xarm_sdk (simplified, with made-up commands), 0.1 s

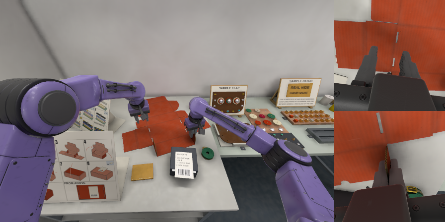R 570 -161 41, 1 -1 -100, 30 -96 1, 6. L 622 114 118, 17 -3 -99, 22 -97 6, 40. Base. Head -2 42. Camera 133 -3 620, 74 -3 -67, -4 -100 0
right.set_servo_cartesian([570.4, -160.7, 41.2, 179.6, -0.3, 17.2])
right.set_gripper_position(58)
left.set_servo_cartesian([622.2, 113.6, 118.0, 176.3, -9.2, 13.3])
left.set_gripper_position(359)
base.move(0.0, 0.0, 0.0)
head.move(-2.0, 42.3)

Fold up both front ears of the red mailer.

right.set_servo_cartesian([555.9, -153.4, 40.0, 180.2, 0.1, 12.7])
right.set_gripper_position(0)
left.set_servo_cartesian([671.0, 136.9, 79.5, 174.8, -15.0, 11.1])
base.move(-0.1, 0.0, 0.0)
